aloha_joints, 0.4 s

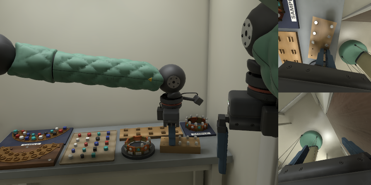R joints -26 26 15 141 33 -115 12, 354 -412 1018, 0 0 -100, 0 -100 0, 110. L joints 55 3 -88 72 -124 79 -13, 708 -220 861, 0 0 -100, -99 -11 0, 8. Torso joints 944. Base. Camera -13 -324 1256, 92 26 -30, 26 -96 -6
[0.957, 0.054, -1.528, 1.254, -2.166, 1.387, -0.221, 0.08, -0.461, 0.456, 0.265, 2.464, 0.578, -2.003, 0.216, 1.00, 0.944, 0.000, 0.000, 0.000]

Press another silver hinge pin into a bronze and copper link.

[0.984, 0.077, -1.520, 1.311, -2.144, 1.423, -0.222, 0.00, -0.461, 0.456, 0.265, 2.465, 0.577, -2.003, 0.217, 1.00, 0.944, 0.000, 0.000, 0.000]
